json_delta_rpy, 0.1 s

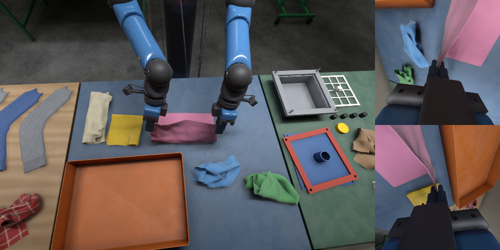R 505 -97 120, 38 -21 -90, 92 -1 39, 6. L 507 162 116, 36 -6 -93, -93 0 -36, 6. Base. Camera 738 10 704, -39 5 -92, 0 100 6

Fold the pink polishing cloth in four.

{"right": {"position": {"x": -8.3, "y": 0.3, "z": -3.6}, "rotation": {"roll": 0.2, "pitch": -1.5, "yaw": 0.2}, "grip": 0.00}, "left": {"position": {"x": -8.0, "y": 0.8, "z": -3.2}, "rotation": {"roll": 0.0, "pitch": -1.8, "yaw": 0.0}, "grip": 0.06}}
